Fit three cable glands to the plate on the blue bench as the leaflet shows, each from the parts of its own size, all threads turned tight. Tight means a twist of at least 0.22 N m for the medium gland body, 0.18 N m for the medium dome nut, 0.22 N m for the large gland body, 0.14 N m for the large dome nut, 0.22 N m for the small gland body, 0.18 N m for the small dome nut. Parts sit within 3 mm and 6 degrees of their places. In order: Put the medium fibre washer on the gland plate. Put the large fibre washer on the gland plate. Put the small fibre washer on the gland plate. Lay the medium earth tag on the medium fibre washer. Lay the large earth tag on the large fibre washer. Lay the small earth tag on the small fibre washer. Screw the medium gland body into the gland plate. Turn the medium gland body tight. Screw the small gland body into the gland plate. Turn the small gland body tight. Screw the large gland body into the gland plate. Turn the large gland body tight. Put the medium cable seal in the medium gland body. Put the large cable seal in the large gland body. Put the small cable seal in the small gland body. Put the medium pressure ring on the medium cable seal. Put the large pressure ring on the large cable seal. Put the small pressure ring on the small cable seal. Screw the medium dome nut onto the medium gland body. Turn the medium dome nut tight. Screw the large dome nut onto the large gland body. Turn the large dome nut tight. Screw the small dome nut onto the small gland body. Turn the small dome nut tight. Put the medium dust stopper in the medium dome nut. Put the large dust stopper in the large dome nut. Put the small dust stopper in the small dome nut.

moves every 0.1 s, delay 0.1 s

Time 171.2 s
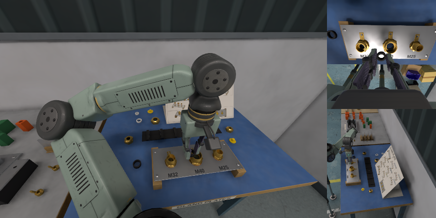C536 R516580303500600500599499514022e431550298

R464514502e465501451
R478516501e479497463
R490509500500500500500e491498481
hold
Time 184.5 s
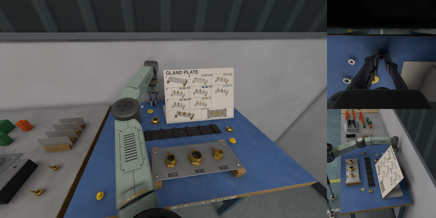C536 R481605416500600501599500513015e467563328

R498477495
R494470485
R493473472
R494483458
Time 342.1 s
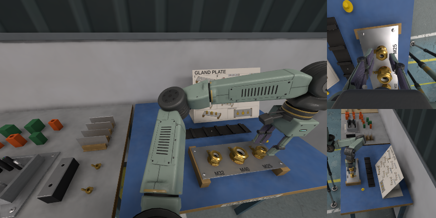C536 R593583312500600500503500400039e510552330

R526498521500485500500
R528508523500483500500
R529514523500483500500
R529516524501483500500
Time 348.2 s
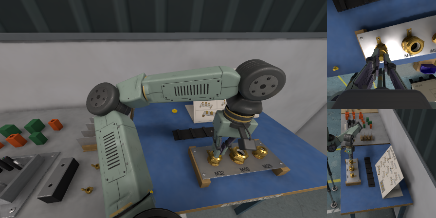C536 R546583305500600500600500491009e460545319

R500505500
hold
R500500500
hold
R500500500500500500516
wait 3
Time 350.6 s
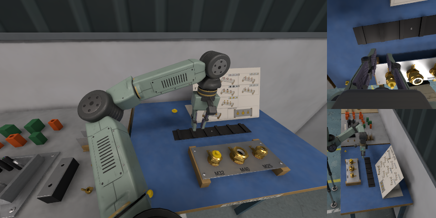C536 R534584341500600499600500500026e452550317

R484512554501496500500
R484511553501496500500
R484511553501496500500
R483512554502496500500
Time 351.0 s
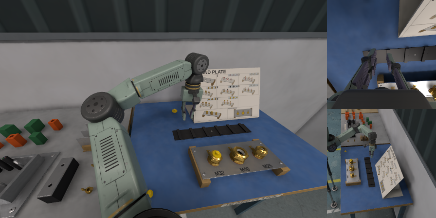C536 R528588363500600499600500506026e454554320

R483512554502497500500
R484512553501497500500
R485514551501496500500
R488517543
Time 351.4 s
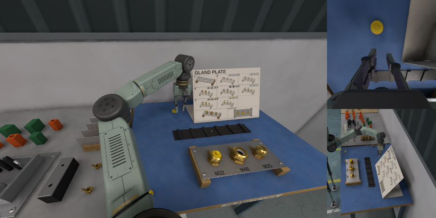C536 R520593385500600498599500511026e460557325

R491517532502498501500
R496511518
hold
hold
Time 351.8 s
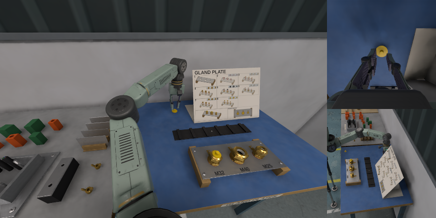C536 R517599396500600499599501513026e464560327

hold
R500500500
hold
R500504500
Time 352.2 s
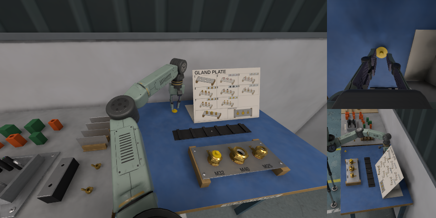C536 R517599396499600500599501513026e464560327

R500510500500500499500
R500514500
R500513500
R500509500
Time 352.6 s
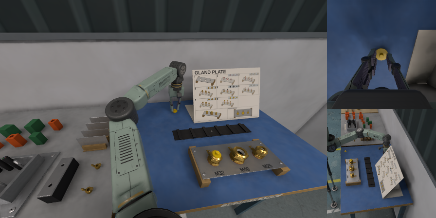C536 R517604396500600500599500513025e463562327

hold
hold
hold
R500500500500500500483
hold
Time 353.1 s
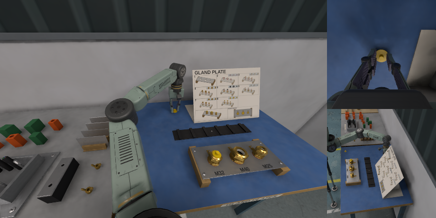C536 R517605396500600500599500513025e462563327

hold
hold
hold
hold
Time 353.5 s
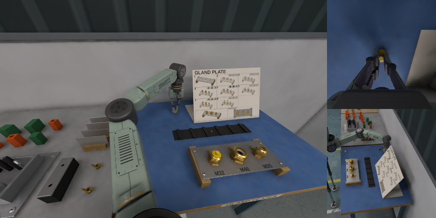C536 R517605396500600500599500513009e462563327

R500498500
R500491500
R500482498
R500473489
R499469477
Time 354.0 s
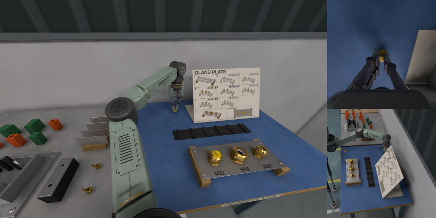C536 R517600396500600500599500513009e462559326

R500475462
R503485450
R506491444
R510492445
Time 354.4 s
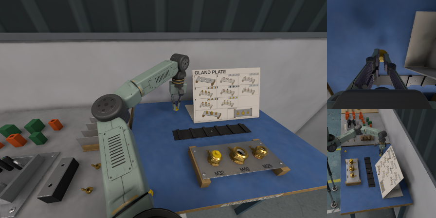C536 R518591379500600501599500513009e452555319

R516492447
R522491448
R528491451
R532491453
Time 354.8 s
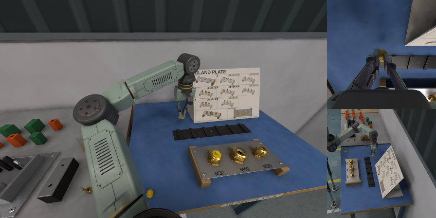C536 R527587354500600501599500513009e449551316

R535492455
R537492456
R540491457
R541491458
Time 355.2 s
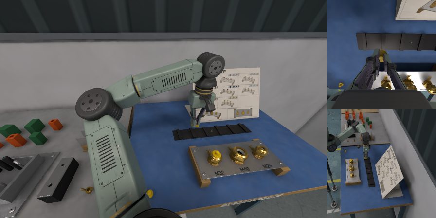C536 R539584339500600501599500513009e456546317

R540492458
R540492458e535489510
R540492460e539496513
R540494460e541497512
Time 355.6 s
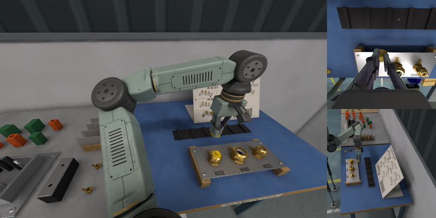C536 R556580322500600501599500513009e471541321

R534501466e538504512
R525505474e530508511
R514505486
R505502495
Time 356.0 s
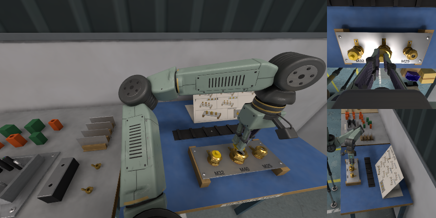C536 R569581309500600501599500513009e483542325

hold
hold
hold
hold
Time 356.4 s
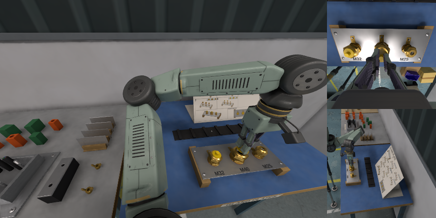C536 R569581308500600500599500513009e483542325

R501503501
R501505501499500500500
R501505501
R500503500
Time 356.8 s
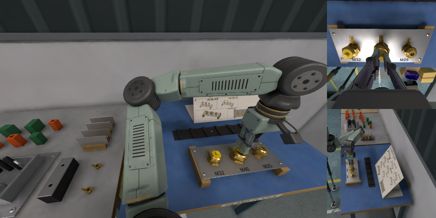C536 R569582308500600499599500513009e483543326

R500504500
R500506500
R500505500
hold
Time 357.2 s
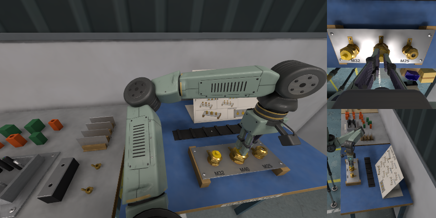C536 R569584308500600499599500513009e483544326

hold
R500500500500500500512
hold
hold
hold
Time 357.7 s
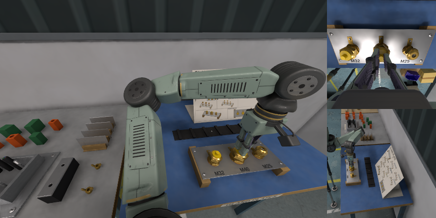C536 R569584308500600499599500513016e483544326

hold
hold
R500498500
R500491500
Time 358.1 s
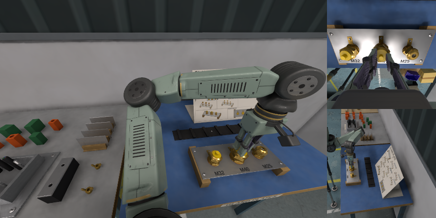C536 R569584308500600499599500513022e483544326

R500483500
R500479500
R500482500
R500488500
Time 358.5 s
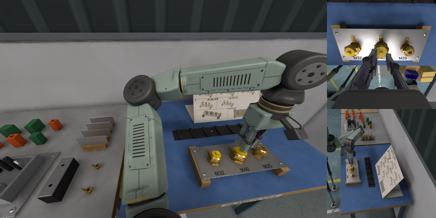C536 R569576308500600499599500513022e484541325

hold
hold
hold
B498497500
B491491500
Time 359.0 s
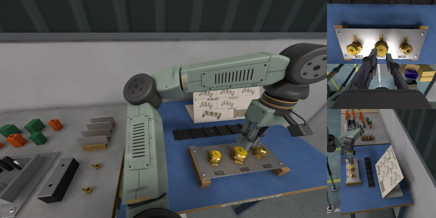C536 R569576308500600499599500513022e484540324

B482481500
B473473501
B468467501
B466464501
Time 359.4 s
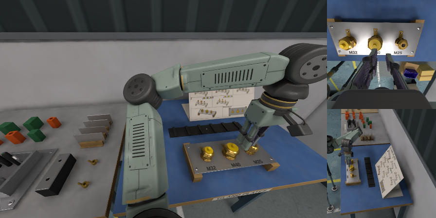C536 R569576308500600499599500513022e486540323

B466465501
B470469501
B477476500
B486485500
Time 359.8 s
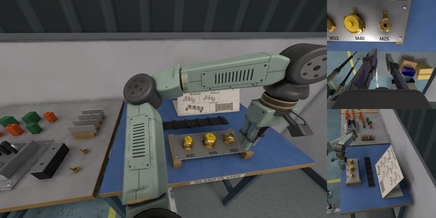C536 R569576309500600500599500513022e484540325

hold
hold
hold
hold
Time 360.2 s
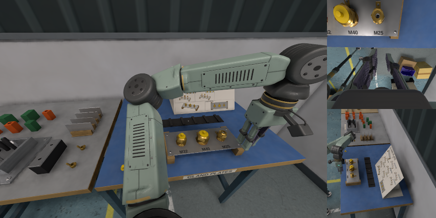C536 R569576308500600499599500514022e484540324

hold
hold
R482502502500500500504
R463504504
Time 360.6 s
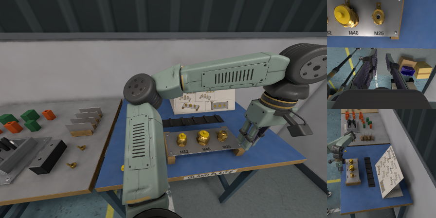C536 R569576308500600499599500513022e482541324

R451506506
R449506506
R447507506
R445506505e446513480
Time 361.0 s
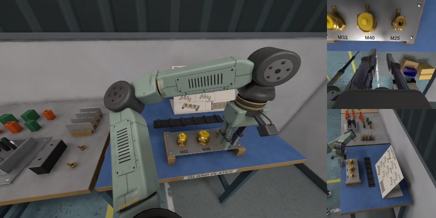C536 R549578311501600500599499514026e462548322

R445506505e444504469
R446506505e444498460
R447506504e448497455
R446506504e450500451
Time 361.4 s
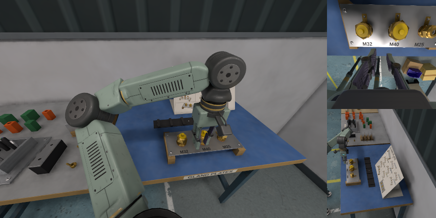C536 R527581313501600500599499513026e438550306

R446507502e456501448
R447507501e460502445
R446506500e465503443
R446506498e470503440
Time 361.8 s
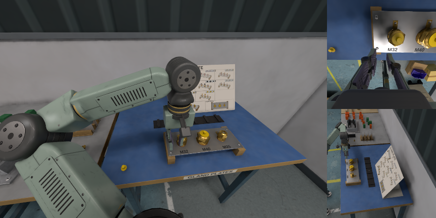C536 R504584314501600499599499513026e421551283

R447506496e476502438
R447507493e481498431
R448507488501501501500e487500432
R450508484e492501432
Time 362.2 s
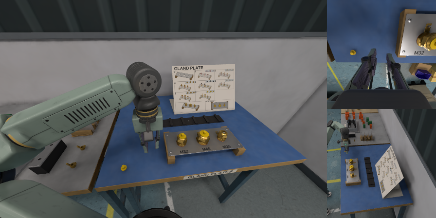C536 R482586311501600499599499513026e412552256

R452513482500500501500e497503434
R457520482e500508442
R469526487e499515461
R482527493e500510475
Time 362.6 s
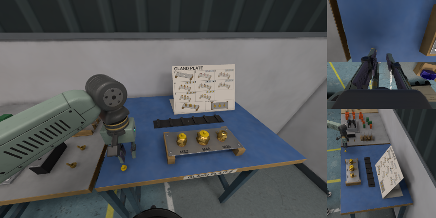C536 R463593304501600500599499513026e411556232

R493518497e502501487
hold
hold
R500500501
